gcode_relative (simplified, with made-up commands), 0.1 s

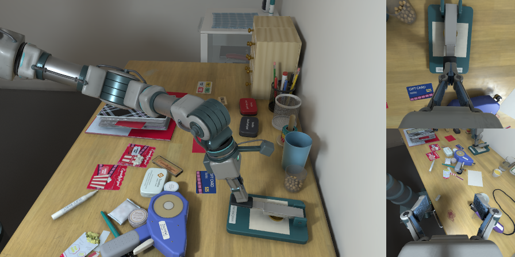R 321 -249 259, 25 78 -57, 97 -24 9, 96. L 694 240 72, 36 3 -93, 16 -99 2, 0. Camera 771 -257 633, -29 75 -59, 94 35 -2

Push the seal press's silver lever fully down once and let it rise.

T2 G91 G1 X0.0 Y0.3 Z-3.7
